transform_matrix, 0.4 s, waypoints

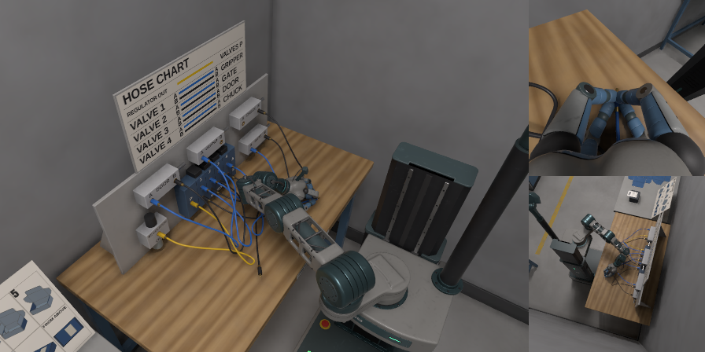R -222 -368 24, -65 45 -61, 76 33 -56, 10, tips 0 -11 153, 8 0 153, 0 18 157, -18 0 157. Base. Camera 788 41 1146, -62 -39 -69, -54 84 1
matrix: 0.054 0.759 -0.649 -0.222 0.830 0.327 0.452 -0.368 0.555 -0.563 -0.612 0.024; gripper: 0.010; thumb: 0.000 -0.011 0.153; index: 0.008 0.000 0.153; middle: 0.000 0.018 0.157; ring: -0.018 0.000 0.157
base: 0.000 0.000 0.000

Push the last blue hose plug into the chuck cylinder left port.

matrix: 0.052 0.761 -0.646 -0.223 0.828 0.329 0.455 -0.367 0.559 -0.559 -0.613 0.042; gripper: 0.001; thumb: 0.000 0.001 0.147; index: -0.010 0.000 0.142; middle: 0.000 -0.011 0.140; ring: 0.010 0.000 0.140
